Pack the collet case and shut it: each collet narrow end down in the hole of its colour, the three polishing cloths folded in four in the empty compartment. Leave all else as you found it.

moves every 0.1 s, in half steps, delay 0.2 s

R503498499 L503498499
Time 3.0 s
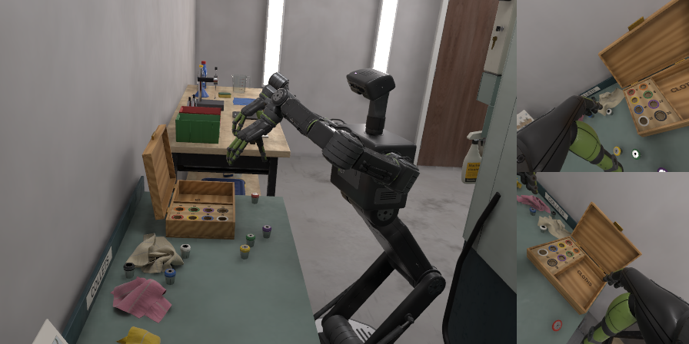C520 R499621692500600500405500470096t515488623i521606624m504606625r487607622l472604602e539608766 L499621611501600500595499530096t515512623i521394624m504394625r487393622l472396602e563590556

hold
Ri501500500r500489501l500498501
Ri502500500m501500500r500458494l502476507 L504498497
Ri502500500m502500500r502437467l506446496
Rm502500500r503449447l507439468
Rr502477457l505461455
Rl501489465
Rr500500496l500501484
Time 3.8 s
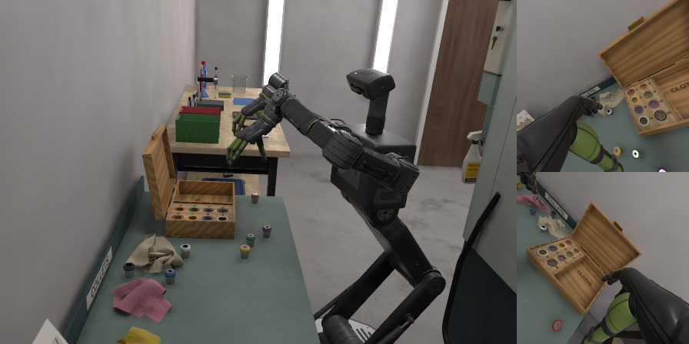C520 R499621692500600500405500470096t515488623i523606624m506606625r490540580l478541587e539608766 L499621611501600500595499530096t515512623i521394624m504394625r487393622l472396602e563590555

Rr500500498l500501494
Rr500500495l501500497
Rr500500498 Li501500500r500511501l500502501
Rr500500498 Li502500500m501500500r500542494l502524507
Rr500501499 Li502500500m502500500r502563467l506554496
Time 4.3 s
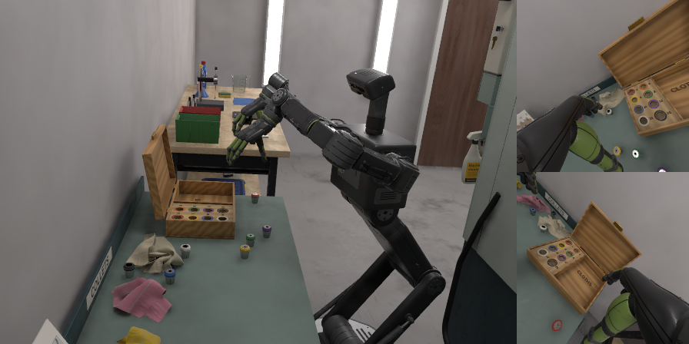C520 R499621692500600500405500470096t515488623i523606624m506606625r490540568l479539560e539608766 L499621611501600500595499530096t515512623i521394624m504394625r487393622l472396602e563590555

Lr503551448l507561468
Rr500500499 Ll505539455
Ll501511465
Ll500499484
Rt500501500i501499500m500499500 Lt500499500i501501500m500501500r500499495l500499494
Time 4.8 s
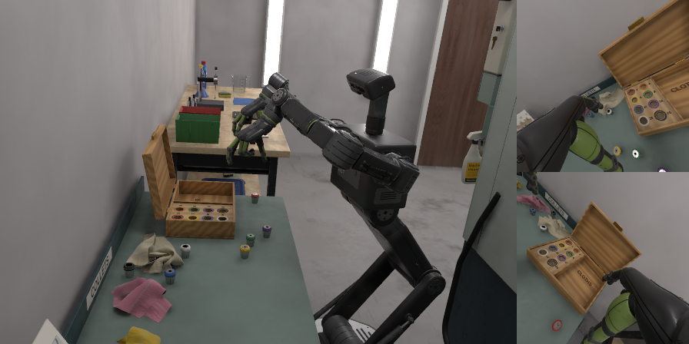C520 R499621692500600500405500470096t515488623i523606624m506606625r490540567l479539560e539608766 L499621611501600500595499530096t515512623i523394624m506394625r490460572l479463570e563590555

R505506498t500512501i500485501m500488500 L504506493500502500500t500488501i500515501m500512500l501500497
R508520498500496500500i500485501 L505520487500504500500i500515501
R510536499500494500500t500514501i500487500m500488500 L503538477500506500500t500486501i500513500m500512500r500500499
R512548499500492500500t500511500i500489500m500488500 L504550468502510501500t500488500i500511500m500512500
R512560499500492500500t500511500i500495500m500488500 L508562461502512501500t500489500i500505500m500512500
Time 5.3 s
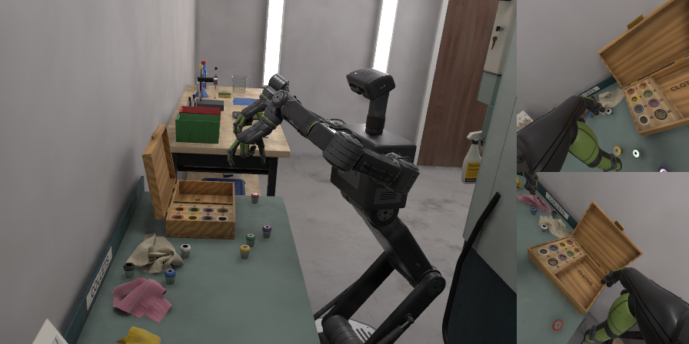C520 R500625692500600500405500468080t515499624i523591625m506595625r490540566l479539560e541610767 L499624610501600500596499528080t515501624i523409625m506405625r490460567l479461560e564593552

R514572499500490500500t500505500i500495500m500495500 L509574455499514502500t500495500i500505500m500505500
R518580501500488500500t500501500i501500500 L506582451499516502500t500499500i500501500
R517580502499488502500t500507500i500495500m500497500r500500499l500500499 L506582451500516500500t500492500i500505500m500503500r500500499l500500499
R515580501499488502500t500499500i500499500m500499500 L508582452500516500500t499500500i500501500m500501500
R516580500500488500500t500510499i499495499m500494499r500500498 L508582452500516500500t500492500i500505500m500505500r500500499
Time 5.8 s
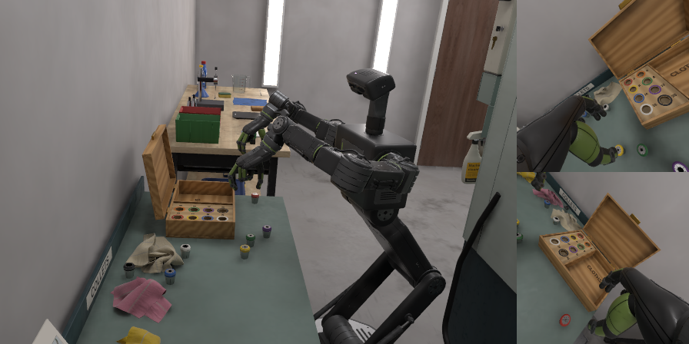C520 R503644693500600500409500460060t515509624i524584625m506585625r490540566l479539560e549618774 L500644598500600500599500515060t515491624i523417625m506415625r490460566l479461560e572606540

R516578500500488500500t500499500i500501500m500499500r500501500 L507578454500516500500t500502500i500499500m501501500r500500501
R513572500500490500500r500500501l500500501 L506574455500514500500r500500501
R513560500500492500500r500500501 L505562462499512502500m500499500
R511548501499492502500 L505550469501510503500
R508536502 L505536478502508501500
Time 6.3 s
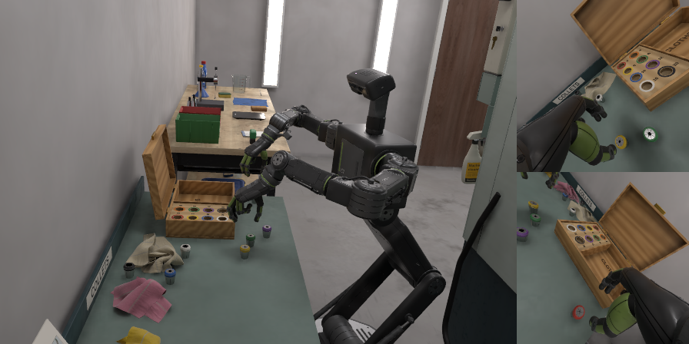C520 R506664693500600500413500451053t515513624i523581625m506581625r490540566l479539559e555621777 L501664587501600500600499502053t515487625i523419625m507419625r490460566l479461559e579617532

R506524501500496500500 L504526484500504500500
R504512500 L503512490
R503504499 L502504496
L501498498500502500500
L503498499
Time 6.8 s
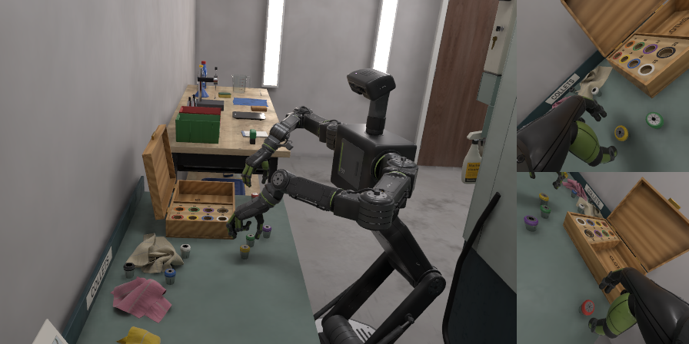C520 R508673693500600500416500446055t515512625i524582625m506582625r490540566l478539560e558622778 L501673581500600500600500496055t515489624i523418625m506418625r490460566l479461559e584622529

hold
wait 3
R503496499 L503496499
hold
R503496499
hold
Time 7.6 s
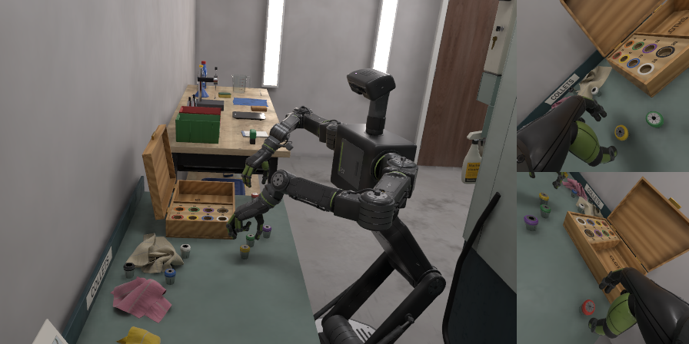C520 R508673693500600500416500446055t515512625i524582625m506582625r490540566l478539560e558622778 L501673581500600500600500495055t515489624i523418625m506418625r490460566l479461559e584622529

hold
R500510500t500501500 L501512503t500499500m500501500
R500524500t500509499i500496500m500496499r500500499l501500499 L502526505t501490499i500504500m500505499r500500499
R500536500t500504500m500497500r500501500 L502536505t500496500m500504500
R500538500t501511499i500494500m500494499r500500499 L501538507t501488499i500506500m500506499r500500498
R501540498t500498500i500499500m500499500r500500501 L501538507t500502500i500501500m500500501r500500501
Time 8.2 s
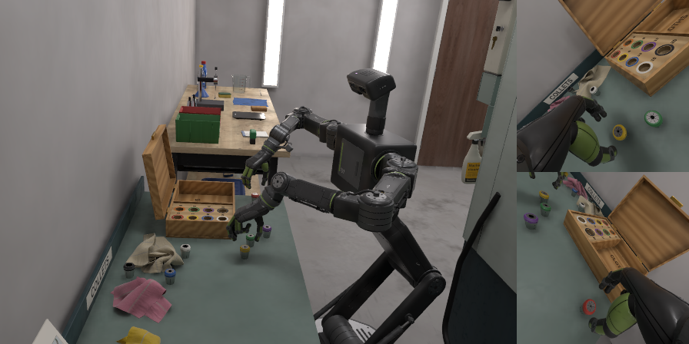C520 R508677693500600500416500446049t515516624i524580625m506580625r490540566l479539559e557623778 L501677582500600500600500495048t515484624i523420625m506421625r490460566l479461559e584624530

R501538498 L499536506m500499500r500500501l500500501e494510503
R500528500l500500501 L500530504
R500516500 L501518503
R502508501 L504508502
hold
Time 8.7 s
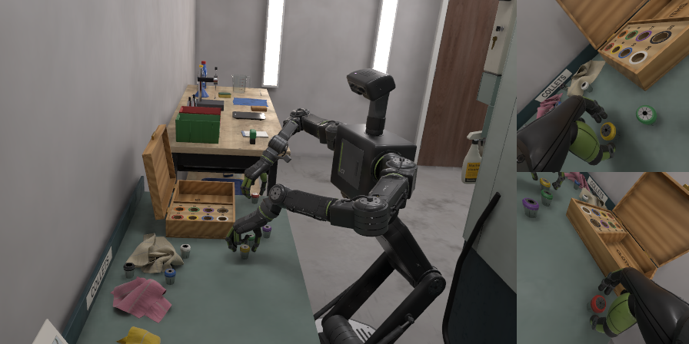C520 R507687693500600500416500446048t515516624i524578625m506578625r490540566l479539560e556625777 L501687584500600500600500495047t515484624i523422625m506422625r490460566l479461560e582627531

hold
hold
R501502498 L500502500
R500506500 L500506500
R500506500 L501506498
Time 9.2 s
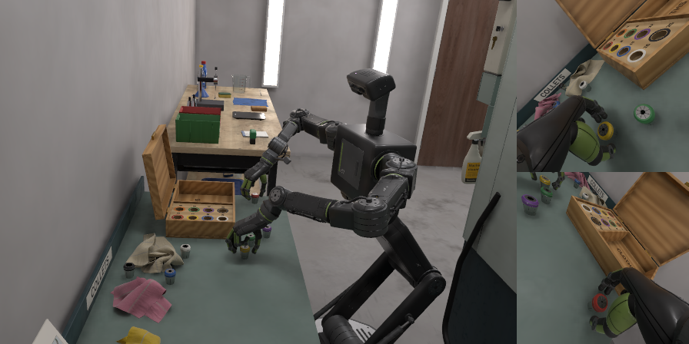C520 R507688693500600500416500446048t515515624i524578625m506578625r490540567l479539560e556625777 L501688584500600500600500495047t515484624i523422625m506422625r490460566l479461560e582628531

hold
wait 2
Rt500505500i500495500m500496500 Lt500495500i500505500m500505500
hold
Rt500505500i500495500m500496500 Li500505500
Rt500504500i500495500m500496500 Lt500496500i500505500m500505500
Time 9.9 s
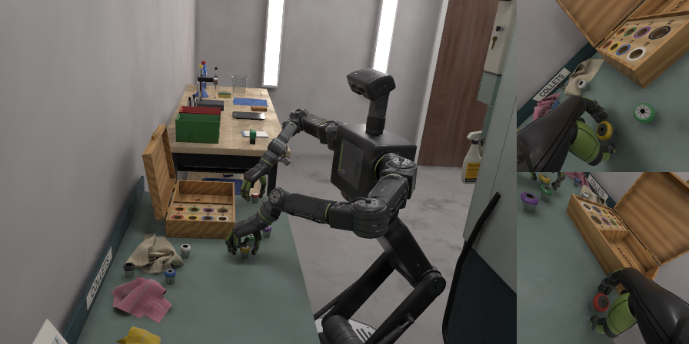C520 R507689693500600500416500446044t515517624i524576625m506576625r490540567l479539560e556625777 L501689584500600500600500495043t515482624i523425625m506424625r490460566l479461560e582628531

Rt500504500i500495500m500496500 Li500505500
Ri500495500m500496500 Lt500497500i500505500m500505500
Rt500504500i500495500m500496500 Lt500497500i500505500m500505500
Rt500504500i500495500m500496500 Lt500496500i500505500
Rt500499500i500495500m500496500 Lt500501500i500505500m500505500
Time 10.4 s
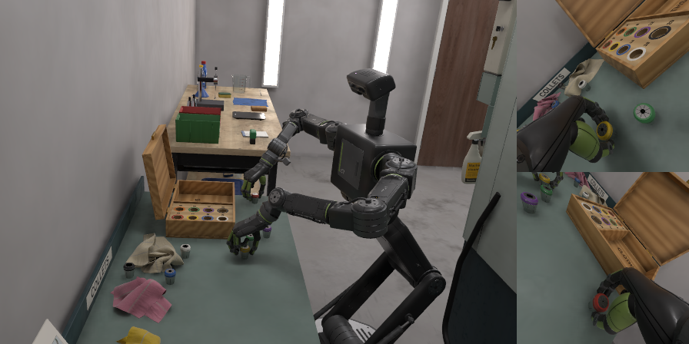C520 R507689693500600500416500446032t515522624i524568625m506570625r490540567l479539560e556625777 L501689584500600500600500495031t515478624i523432625m506431625r490460566l479461560e582628531

Ri500499500m500496500 Li500501500m500505500
Rm500496501
Rm500496501 Lm500505500
Rm500495500 Lm500505500
Rm500494500 Lt500496499i500502499m500501499
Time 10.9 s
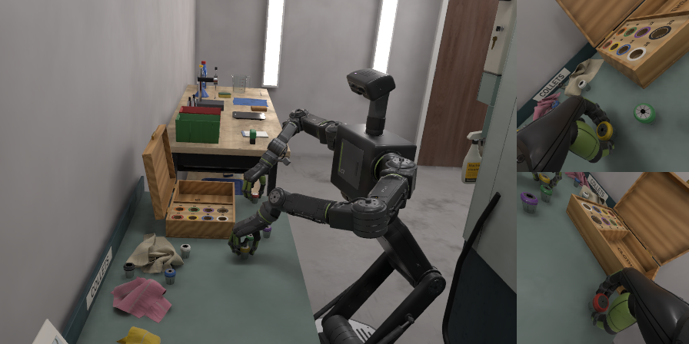C520 R507689693500600500416500446028t515522624i524565626m506564625r490540567l479539560e556625777 L501689584500600500600500495027t515478624i524435626m506438625r490460566l479461560e582628531

Rm500497500 Lt500491499i500504499m500501499r500500498l500499498
Rt500506499i500497499m500498498r500500499l500500499 Lt500490498i500504499m500501498r500500497l501500497
Rt501510499i499495499m500498498r500500497l500500497 Lm500503498l501500497
Rl501500497 Lt501491498i499505499m500504498r500500497l501500497
Rt501509498i499495499m500496498r500500497 Lt501490498i499506498m500505498r500500497
